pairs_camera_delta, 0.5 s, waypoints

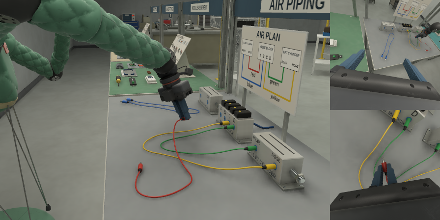R 68 22 1004, 37 89 26, 70 -8 -71, 12. L -351 -381 1473, 79 60 -10, -26 18 -95, 110. Camera 434, 0 -95 -32

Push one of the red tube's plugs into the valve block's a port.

R: position x=+64 y=-19 z=+107 rotation rx=+15.2 ry=+27.8 rz=+8.0 grip=-12 | L: position x=+0 y=+0 z=+1
